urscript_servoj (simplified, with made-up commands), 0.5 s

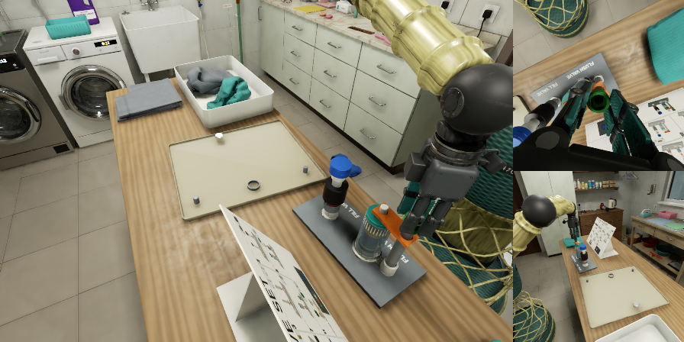R joints 134 28 60 101 -53 -79 112, 691 -43 204, 1 0 -100, 80 61 1, 32. Torso joints 457. Camera 1102 39 612, -43 -60 -67, -79 61 -3
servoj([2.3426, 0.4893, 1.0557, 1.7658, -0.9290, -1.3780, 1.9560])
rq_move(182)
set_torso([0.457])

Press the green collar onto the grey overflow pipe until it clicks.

servoj([2.3364, 0.4916, 1.0667, 1.7627, -0.9304, -1.3933, 1.9501])
rq_move(146)
set_torso([0.456])
